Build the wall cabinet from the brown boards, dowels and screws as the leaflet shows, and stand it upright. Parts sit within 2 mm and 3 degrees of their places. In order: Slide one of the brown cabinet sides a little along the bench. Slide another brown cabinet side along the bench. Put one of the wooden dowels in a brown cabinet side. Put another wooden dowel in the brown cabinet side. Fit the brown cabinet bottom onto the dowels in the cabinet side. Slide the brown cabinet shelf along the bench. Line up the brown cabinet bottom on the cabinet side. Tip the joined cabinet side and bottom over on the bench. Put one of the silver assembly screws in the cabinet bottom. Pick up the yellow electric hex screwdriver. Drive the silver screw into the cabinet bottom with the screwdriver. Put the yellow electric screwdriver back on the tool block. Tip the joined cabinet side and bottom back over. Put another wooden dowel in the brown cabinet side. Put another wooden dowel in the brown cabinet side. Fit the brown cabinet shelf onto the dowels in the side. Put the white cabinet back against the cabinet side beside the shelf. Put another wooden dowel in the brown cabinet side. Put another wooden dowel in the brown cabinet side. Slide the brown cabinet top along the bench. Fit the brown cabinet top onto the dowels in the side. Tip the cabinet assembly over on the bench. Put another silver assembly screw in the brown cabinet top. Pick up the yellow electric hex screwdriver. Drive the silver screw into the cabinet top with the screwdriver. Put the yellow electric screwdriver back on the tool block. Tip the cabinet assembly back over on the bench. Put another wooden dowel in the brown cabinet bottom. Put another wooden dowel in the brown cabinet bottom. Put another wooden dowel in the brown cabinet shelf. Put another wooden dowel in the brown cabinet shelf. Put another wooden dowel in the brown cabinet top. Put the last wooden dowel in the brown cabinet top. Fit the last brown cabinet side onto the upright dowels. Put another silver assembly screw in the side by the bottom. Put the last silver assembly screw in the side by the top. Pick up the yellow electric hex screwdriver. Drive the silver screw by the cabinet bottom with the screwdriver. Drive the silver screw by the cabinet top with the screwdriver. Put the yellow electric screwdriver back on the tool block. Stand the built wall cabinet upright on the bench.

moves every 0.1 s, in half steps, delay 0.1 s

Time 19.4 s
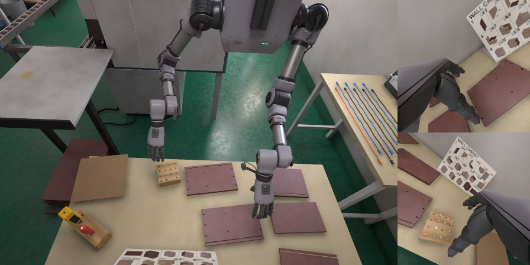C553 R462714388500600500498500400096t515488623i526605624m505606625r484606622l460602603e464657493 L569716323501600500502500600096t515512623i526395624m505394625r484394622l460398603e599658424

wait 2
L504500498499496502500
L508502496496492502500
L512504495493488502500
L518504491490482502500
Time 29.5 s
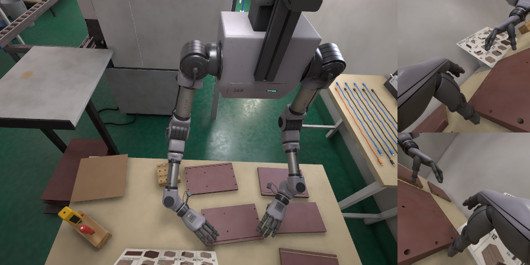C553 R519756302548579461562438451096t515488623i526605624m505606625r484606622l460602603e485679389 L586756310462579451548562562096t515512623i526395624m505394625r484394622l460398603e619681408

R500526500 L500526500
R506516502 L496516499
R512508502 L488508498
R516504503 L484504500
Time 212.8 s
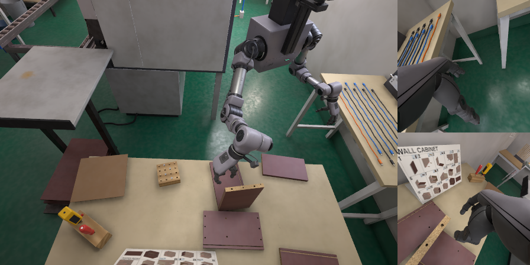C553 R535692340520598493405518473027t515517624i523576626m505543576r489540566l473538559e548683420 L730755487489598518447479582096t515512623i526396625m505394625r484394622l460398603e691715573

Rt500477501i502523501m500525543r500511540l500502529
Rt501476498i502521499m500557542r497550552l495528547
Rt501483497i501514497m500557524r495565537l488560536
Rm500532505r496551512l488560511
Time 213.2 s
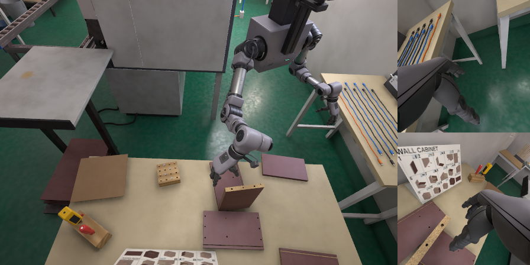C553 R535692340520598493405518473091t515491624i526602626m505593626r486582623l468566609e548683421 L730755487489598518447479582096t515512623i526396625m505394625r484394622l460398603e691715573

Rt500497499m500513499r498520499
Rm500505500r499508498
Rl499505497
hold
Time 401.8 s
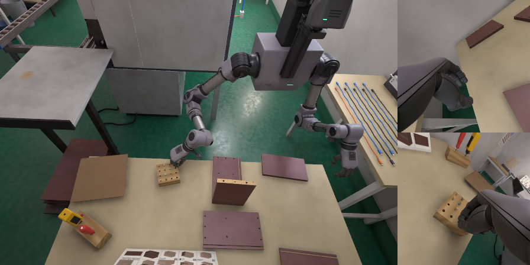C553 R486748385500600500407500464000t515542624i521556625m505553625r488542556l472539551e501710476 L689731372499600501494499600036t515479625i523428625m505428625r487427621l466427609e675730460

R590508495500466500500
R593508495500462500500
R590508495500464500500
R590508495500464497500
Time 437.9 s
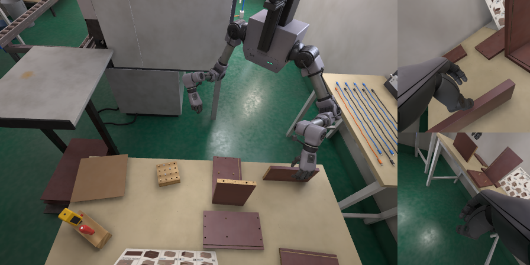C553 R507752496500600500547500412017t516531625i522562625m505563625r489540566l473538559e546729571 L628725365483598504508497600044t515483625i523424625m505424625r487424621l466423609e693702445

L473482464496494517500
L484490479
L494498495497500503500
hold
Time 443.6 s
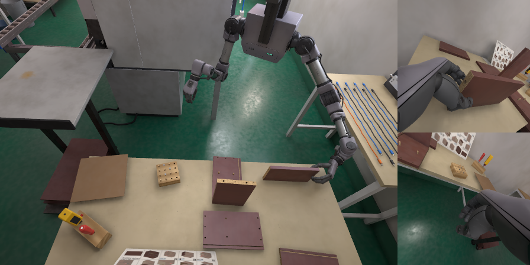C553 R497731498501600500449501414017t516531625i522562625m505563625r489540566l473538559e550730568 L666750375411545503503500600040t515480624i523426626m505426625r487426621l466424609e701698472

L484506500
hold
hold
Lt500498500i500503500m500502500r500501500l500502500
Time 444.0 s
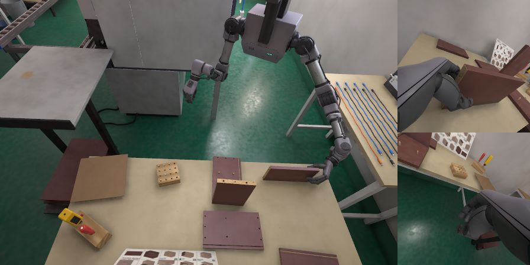C553 R498731498501600500449501414017t516531625i522562625m505563625r489540566l473538559e550730569 L663751375411545503503500600040t515480624i523426626m505426625r487426621l466424609e701699473

Lt500495500i499507500m500505500r500505500l501505500
Lt500495500l501505500
Lt500495500i499507499m500505500r500505500l501505500
Lt500496500i499507499m500505500r500505500l501505500
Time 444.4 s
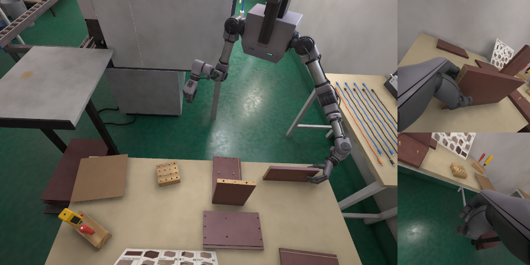C553 R497731498501600500449501414017t516531625i522562625m505563625r489540566l473538559e550730569 L663751375411545503503500600028t515475624i522433626m505431625r487431621l467430609e701699473

Lt500496500i499506500m500505500r500505500l501505500
Lt500495500i500504500m500505500r500505500l501505500
Lt500495500i500498500m500505500r500505500l501505500
Lt500495500m500505500r500505500l501505500
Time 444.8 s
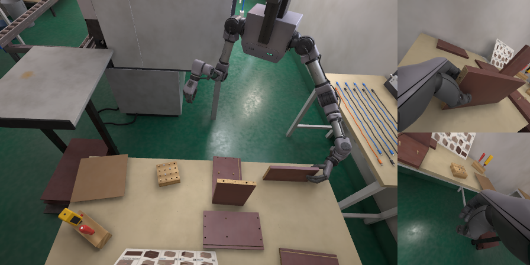C553 R497731498501600500449501414017t516531625i522562625m505563625r489540566l473538559e550730569 L663751375411545503503500600017t515470625i522438625m505438625r488437622l468436609e701699473

Lt500495500m500502500r500505500l501505500
Lt501489496i499507498m500503498l501504500
Lt504466484i498520493m500508496r500505498
Lt508450467i498528487m500515492r501508497l500504499
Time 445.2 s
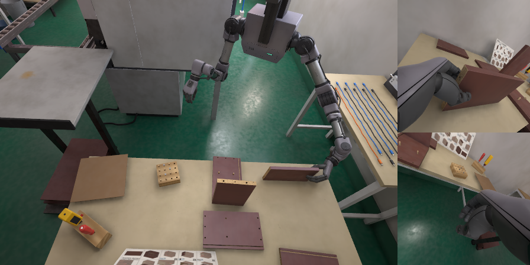C553 R497731498501600500449501414017t516531625i522562625m505563625r489540566l473538559e550730569 L663751375411545503503500600013t515467624i522439625m505439625r488440622l469441610e701699473

Lt509448463i498530485m500517492r501509496l500505499
Li497531484m500518491l500504499
Ll500504499
Ll500503499
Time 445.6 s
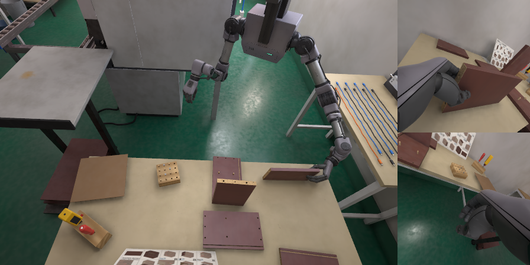C553 R498731498501600500449501414017t516531625i522562625m505563625r489540566l473538559e550730569 L663751375411545503503500600011t515465623i522438625m505439625r488441621l470442609e701699473

Ll500503499
L498500499
Li497532484l499502499
Ll499502500
Ll499502500
Ll499502500
Li497532483l499503499
Ll499504499
Ll499503499
Ll499502499
Ll499502499
L498490499500500494500t508450464l499502500
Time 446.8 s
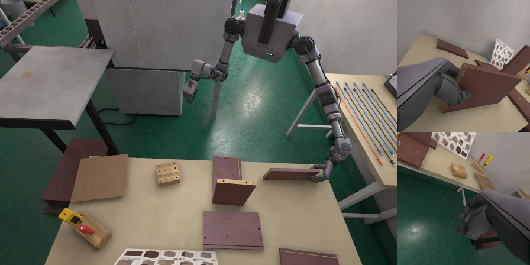C553 R498731498501600500449501414017t516531625i522562625m505563625r489540566l473538559e550730569 L663751375411545503503500600011t515465623i522438625m505439625r488441621l470442609e700699472

L497478500499500489500l499501500
L496464499500500482500l499502500
L496452499499500476500l499503499
L491442498499500470500l499503499
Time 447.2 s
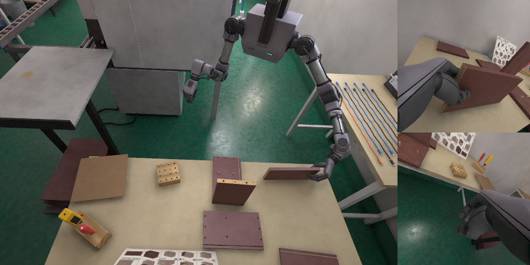C553 R497731498501600500449501414017t516531625i522562625m505563625r489540566l473538559e550730569 L662745375417556503503500600011t515465623i522438625m505439625r488440621l470442609e707698477

L487434500499500467500l499503499
L486434501499500467500l499502500
L484436500500500466500l498502500
L483440499498500465500l498502500
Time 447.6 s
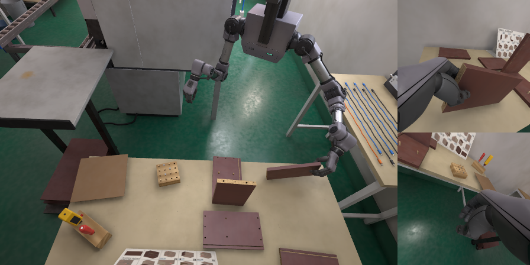C553 R497731498501600500449501414017t516531625i522562625m505563625r489540566l473538559e550730569 L660732376433574503503500600011t515465623i522438625m505439625r488440621l470442609e712695479

L481442497498500465500l499503499
L483446499498500465500l499503499
L483448499498500465500l498503499
L480450499500500466500l498502500
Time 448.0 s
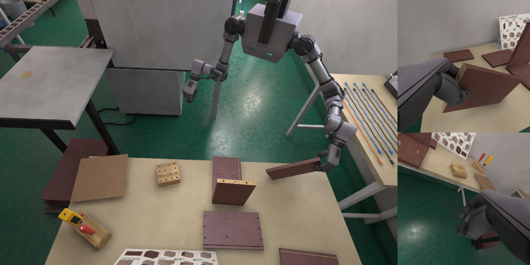C553 R497731498501600500449501414017t516531625i522562625m505563625r489540566l473538559e550730569 L657721375455589501503500600011t515465623i522438625m505439625r488440621l470442609e707696476

L480452499500500466500l498502500
L477456499498502465500l498502500
L477460499500502463500l498503499
L477464499500500466500m500517492l498503499
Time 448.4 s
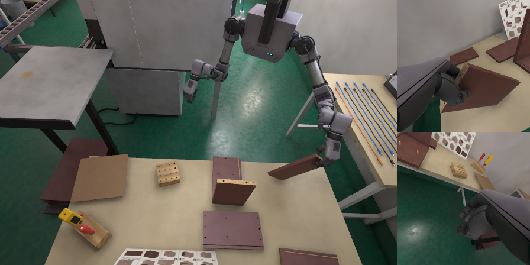C553 R497731498501600500449501414017t516531625i522562625m505563625r489540566l473538559e550730568 L653712376479598500503500600011t515465623i522438625m505439625r488441621l470442609e691702469

L476466498500500466500l498502500
L474470499500502466500l498501500
L473474501500502466500l498501500
L474478499500502466500l498502500
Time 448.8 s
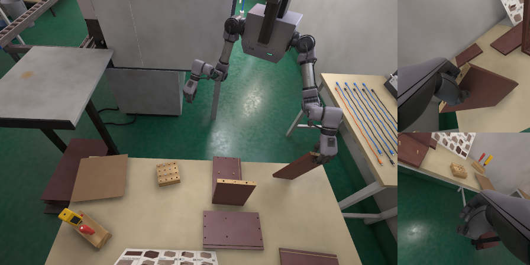C553 R497731498501600500449501414017t516531625i522562625m505563625r489540566l473538559e550730568 L649706376505600499503500600011t515465623i522438625m505439625r488441621l470442609e670704464

L473482498500502466500t509450465l498502500
L473488498500500466500l498503499
L474492499500500466500i497533483l498503499
L477496499500502469500l498502499
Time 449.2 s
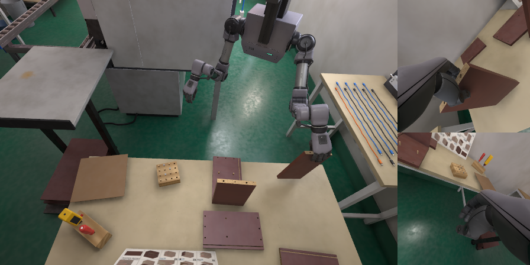C553 R497731498501600500449501414017t516531625i522562625m505563625r489540566l473538559e550730568 L645703376529596499502500600011t515465623i522438625m505439625r488441621l470442609e651704463

L482498500499502473500l497501500
L486500498500502479500l497501500
L490502499500500484500l497501500
L494500498499500492500t508451465i497533482l497502500
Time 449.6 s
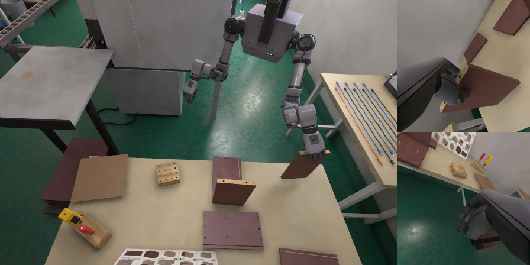C553 R497731498501600500449501414017t516531625i522562625m505563625r489540566l473538559e550730568 L642704376544590499503500600011t515465623i522438625m505439625r488441621l470441609e643703464

Ll497502500
Ll497502500
Ll497502499
L500498497500502500500l497503499
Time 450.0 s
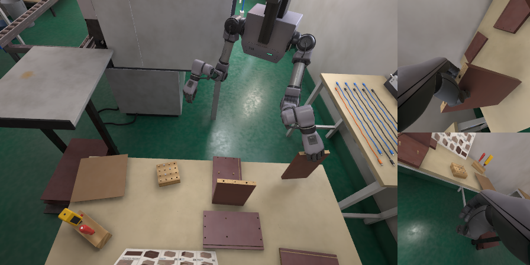C553 R497731498501600500449501414017t516531625i522562625m505563625r489540566l473538559e550730569 L642704376545589498503500600011t515465623i522438625m505439625r488441621l470442609e642704464

L499492486500508503500l497502500
L498486475499516504500l497501500
L497482466499520504500l497501500
L497484466499520504500l497502500
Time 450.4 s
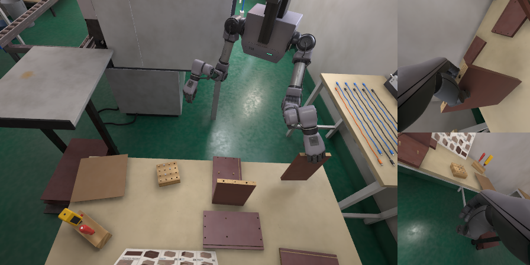C553 R497731498501600500449501414017t516531625i522562625m505563625r489540566l473538559e550730569 L642702371543590494513500599011t515465623i522438625m505439625r488441621l469441609e644701462

L498488480499512504500l497502500
L500494494499504502500l497502500
Ll497502500
Ll497502500
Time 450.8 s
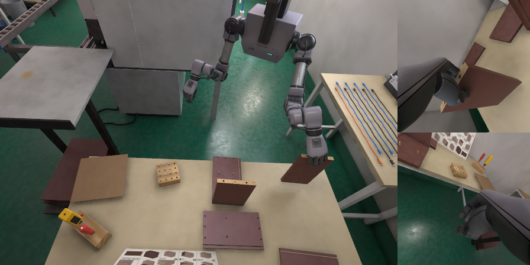C553 R497731498501600500449501414017t516531625i522562625m505563625r489540566l473538559e550730569 L641701369541591491519501598011t515465623i522438625m505439625r488441621l470441609e645700461

R500500497 Ll497502499
Ll497503499 B501497501
Lt508451466l497502500 B504492503
Ll497501500 B506485506
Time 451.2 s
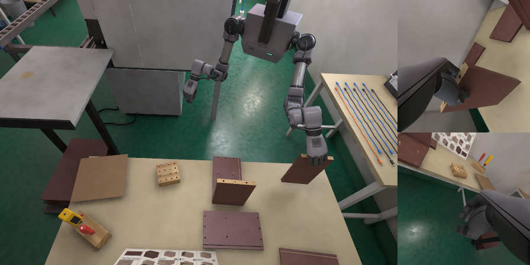C553 R497732497501600500449501414017t516531625i522562625m505563625r489540566l473538559e549730568 L641701369541591492518501598011t515465623i522438625m505439625r488441621l470442609e644700461

Ll497501500 B509478508
Ll497502500 B511472511
Ll497502500 B514467513
Ll497502500 B516462515
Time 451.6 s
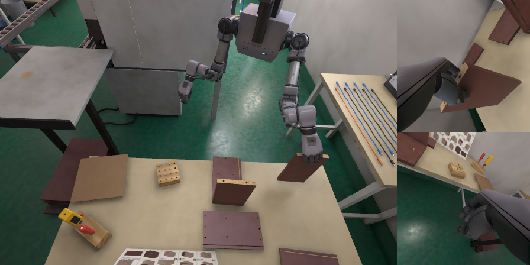C553 R486732496501600501452501412017t516531625i522562625m505563625r489540566l473538559e536730568 L635701372541591493515501599011t515465623i522438625m505439625r488441621l470441609e635700463

Ll497502499 B518457517
Ll497502499 B520452518
Ll497502500 B522448520
Ll496500500 B524443522
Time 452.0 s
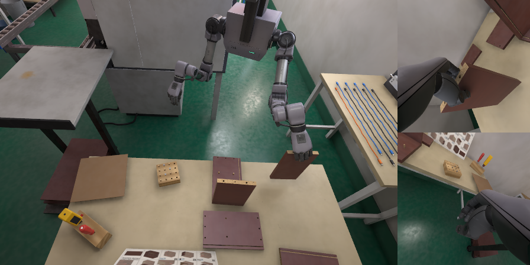C553 R468732491501600501457501410017t516531625i522562625m505563625r489540566l473538559e514730566 L623701375541591495510501600011t515465623i522438625m505439625r488441621l470441608e619700467

Ll496501500 B525441523
Ll496502500 B526438524
Ll496501500 B527435525
Ll496501500 B529433526
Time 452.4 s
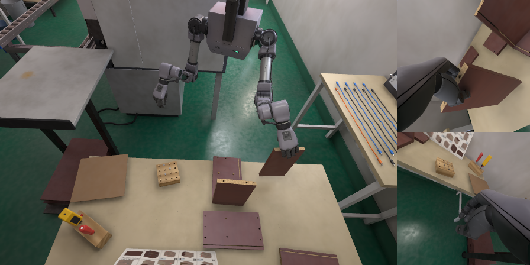C553 R445732484501600501464501407017t516531625i522562625m505563625r489540566l473538559e486730562 L608701380542591498502501600011t515465623i522438625m505439625r488441621l469441609e597700471

Lt507451466l496501500 B529433527
Ll496501500 B529432527
Lm500518491r501509496l496501500 B529431527
Ll496502500 B529432526
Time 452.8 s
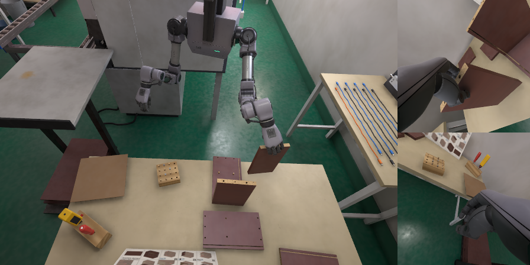C553 R421732474501600501471501404017t516531625i522562625m505563625r489540566l473538559e455730555 L591701383542591501494501600011t514465623i522438625m505439625r488440621l469440609e573700473

Ll496502500 B528435525
Ll496502500 B527436525
Ll496502500 B527437525
Ll496502500 B525440523
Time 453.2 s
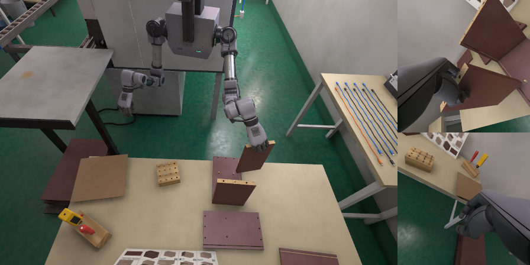C553 R398732463501600501478501402017t516531625i522562625m505563625r489540566l473538559e426730546 L575701385541591504487501599011t514465623i522439625m505439625r488440621l469440609e550700474

Ll496502500 B524444522
Ll496502500 B522449520
L504496498t508451467l496502500 B520453518
Ll496503499 B517457517
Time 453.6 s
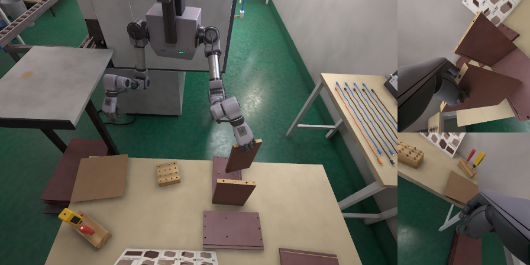C553 R380731452501600501484501401017t516531625i522562625m505563625r489540566l473538559e402730538 L561701385541591507481501598011t514465623i522439625m505439625r488440621l469441609e531700472

Ll496503499 B515463515
Ll496502500 B514467513
Li497533481l496501500 B511473510
Ll496501500 B508479508
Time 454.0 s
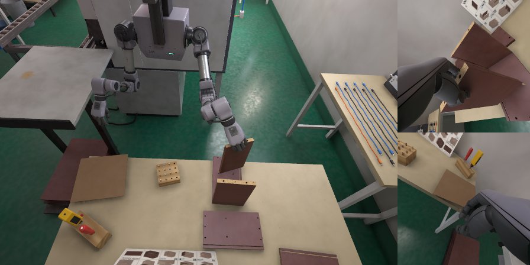C553 R368731445501600501488501401017t516531625i522562625m505563625r489540566l473538559e388730531 L552701385541591509477501597011t515465623i522439625m505439625r488440621l469441609e519700471

Ll496502500 B506485506
Ll496501500 B503492503
Ll496502500
Ll496502500
